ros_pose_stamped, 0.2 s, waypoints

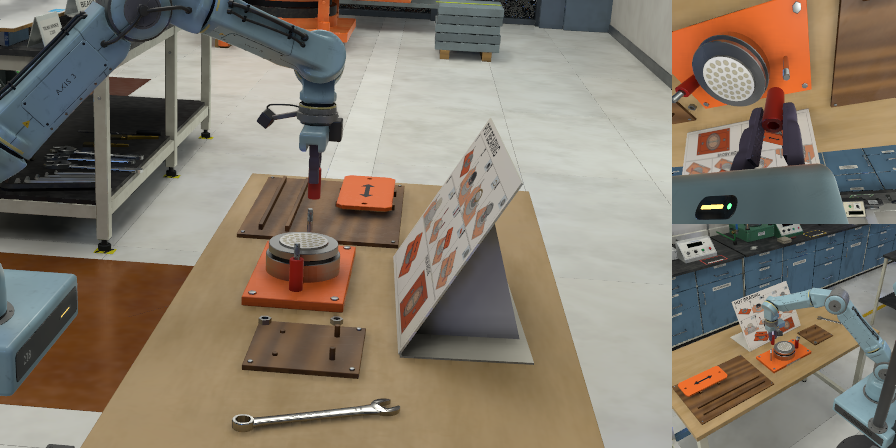R 578 292 154, 0 0 -100, 0 100 0, 21. Base. Camera 740 -1523 641, -6 95 -30, 100 8 4
pose: {position: {x: 0.5783, y: 0.2918, z: 0.1537}, orientation: {x: 0.001, y: 1.000, z: 0.001, w: 0.002}}
gripper: {position: 0.0208}
base: {forward: 0.0000, left: 0.0000, turn_left: 0.000}

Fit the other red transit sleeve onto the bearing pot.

pose: {position: {x: 0.5729, y: 0.3094, z: 0.1577}, orientation: {x: 0.001, y: 1.000, z: 0.002, w: 0.001}}
gripper: {position: 0.0000}
